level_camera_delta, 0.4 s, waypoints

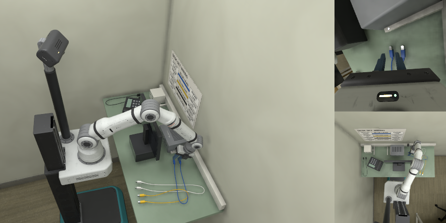R 201 1412 1020, -42 90 9, 91 41 10, 27. Base. Camera 1458, 7 70 71, 100 -10 0

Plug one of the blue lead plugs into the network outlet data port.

R497528498500496500489 B500500500
